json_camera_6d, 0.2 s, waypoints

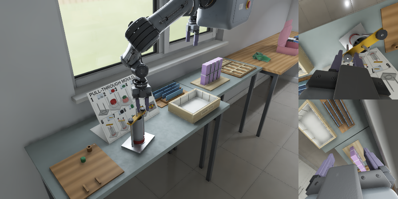R 298 -406 1518, 2 86 51, -36 -47 81, 94. L -34 49 1132, 6 93 36, -97 13 -19, 36. Base. Camera 799, -2 -86 -51
{"right": {"position": [0.298, -0.406, 1.518], "rotation": [-0.935, 0.194, -0.298, -0.355, -0.469, 0.808], "gripper": 0.094}, "left": {"position": [-0.034, 0.049, 1.132], "rotation": [0.224, 0.340, -0.913, -0.973, 0.134, -0.189], "gripper": 0.036}, "base": [0.000, 0.000, 0.000]}

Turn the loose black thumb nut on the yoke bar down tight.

{"right": {"position": [0.297, -0.406, 1.518], "rotation": [-0.935, 0.193, -0.298, -0.355, -0.469, 0.808], "gripper": 0.094}, "left": {"position": [-0.033, 0.049, 1.133], "rotation": [0.648, 0.222, -0.728, -0.750, 0.348, -0.562], "gripper": 0.036}, "base": [0.000, 0.000, 0.000]}
